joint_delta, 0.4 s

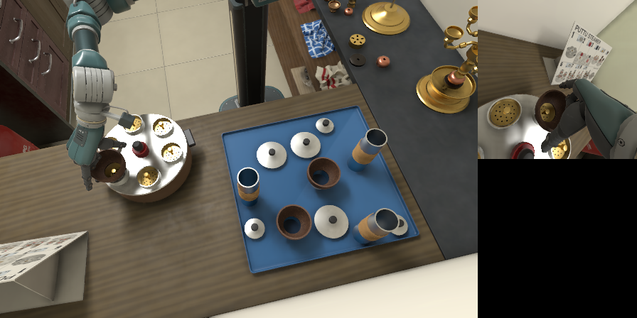R joints 118 101 -112 100 -125 76 -123, 410 -607 158, -1 0 -100, 56 -83 -1, 84, tips 12 -20 120, 22 114 120, 7 45 63, -11 43 56, -22 42 51. Torso joints 652. Base. Camera 825 -373 811, -41 12 -90, 37 93 -5

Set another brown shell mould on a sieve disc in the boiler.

R506485536503513543492499t500500500i500500500m500500500r500500500l500500500 B500500500
